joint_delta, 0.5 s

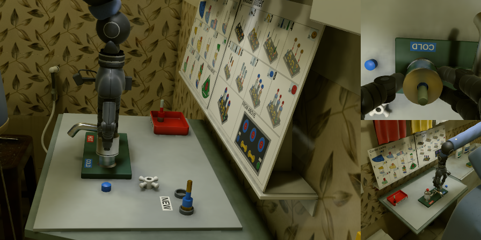R joints 130 30 -114 132 -65 24 83, 546 -89 100, -1 0 -100, -28 96 0, 44, tips 0 -33 176, 15 33 178, -15 35 178. Torso joints 507. Camera 816 -1072 510, -9 94 -33, 99 13 10

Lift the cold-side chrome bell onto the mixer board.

R528507521490482545491485t500514496i500490498m500488497
